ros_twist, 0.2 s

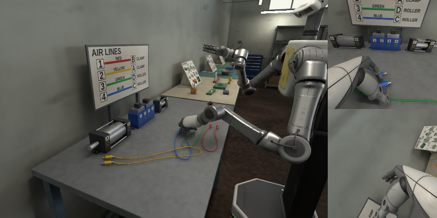R 590 -162 456, 74 65 17, 66 -75 3, 104, tips 9 -10 133, 25 112 135, 7 113 135, -11 113 131. L 575 301 18, 19 -56 -81, -95 -33 0, 11, tips 16 -31 122, 18 -70 124, 7 -47 80, -11 -44 71. Base. Camera 308 1232 490, 39 -86 -35, -91 -42 1

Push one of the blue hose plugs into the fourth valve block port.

right_twist: {linear: {x: 0.000, y: 0.000, z: 0.000}, angular: {x: 0.00, y: 0.00, z: 0.00}}
right_gripper: {position: 0.104}
right_thumb: {thumb_x: 0.000, thumb_y: 0.000, thumb_z: 0.000}
right_index: {index_x: 0.000, index_y: 0.000, index_z: 0.000}
right_middle: {middle_x: 0.000, middle_y: 0.000, middle_z: 0.000}
right_ring: {ring_x: 0.000, ring_y: 0.000, ring_z: 0.000}
left_twist: {linear: {x: -0.003, y: -0.014, z: -0.042}, angular: {x: 0.00, y: 0.00, z: 0.00}}
left_gripper: {position: 0.012}
left_thumb: {thumb_x: 0.000, thumb_y: 0.000, thumb_z: 0.000}
left_index: {index_x: 0.000, index_y: 0.000, index_z: 0.000}
left_middle: {middle_x: 0.000, middle_y: 0.000, middle_z: 0.000}
left_ring: {ring_x: 0.000, ring_y: 0.000, ring_z: 0.000}
cmd_vel: {linear: {x: 0.000, y: 0.000}, angular: {z: 0.00}}
